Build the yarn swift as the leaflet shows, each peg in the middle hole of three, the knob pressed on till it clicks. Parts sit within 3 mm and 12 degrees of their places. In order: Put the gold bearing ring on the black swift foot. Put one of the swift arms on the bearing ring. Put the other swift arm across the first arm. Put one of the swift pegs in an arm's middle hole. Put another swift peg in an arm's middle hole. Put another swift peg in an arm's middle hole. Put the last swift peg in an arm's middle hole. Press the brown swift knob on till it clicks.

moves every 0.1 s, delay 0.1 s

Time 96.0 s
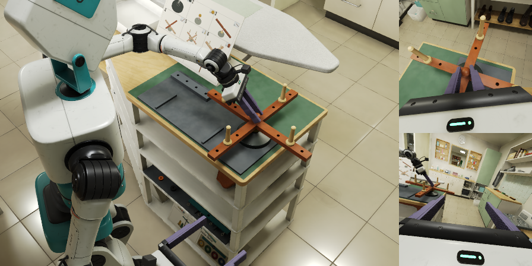C546 R517725383576507565565487425128e418764378 L555758516558579481469500405026e449708566

hold
L499503501
L499501501
L495491501
L490480503
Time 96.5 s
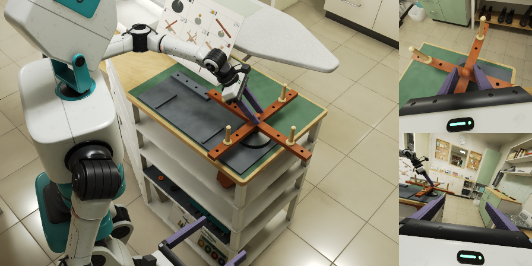C546 R517726383576507565565487425128e418764378 L555757517559579481469500405048e449708566

L485473505
L482470506
L480468507e487481514
L479470507e488483512
L481474506e487489511
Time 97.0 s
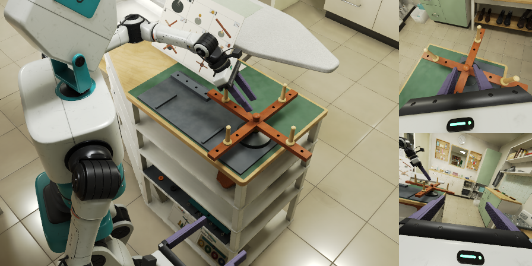C546 R517726383576507565565487425128e418764378 L546742519559578481469500405048e444700572

L483478505e489489509
L486481505e491491507
L489484504
L491488502
L493491502
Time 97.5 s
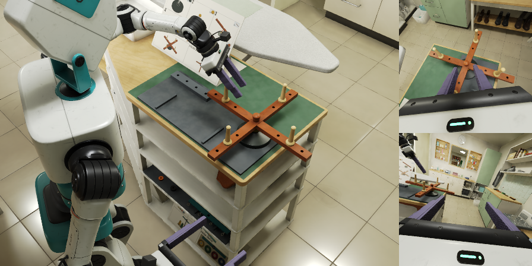C546 R517726383576507565565488425128e418764378 L537730522559579481469500405048e438695577

L495494502
L497496501
L498497501
L499498501
hold
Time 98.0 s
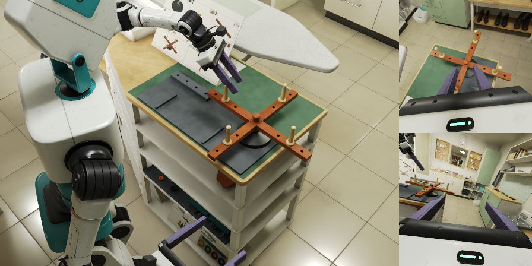C546 R517726383576507565565487425128e418764378 L535727523559579481469500405048e436694578

L500500500
hold
hold
hold
hold
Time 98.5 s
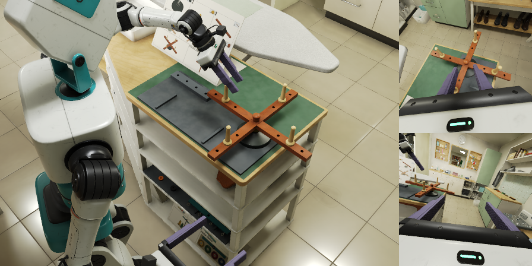C546 R517726383576507565565487425128e418764378 L534726523559579481469500405048e436693578

hold
hold
hold
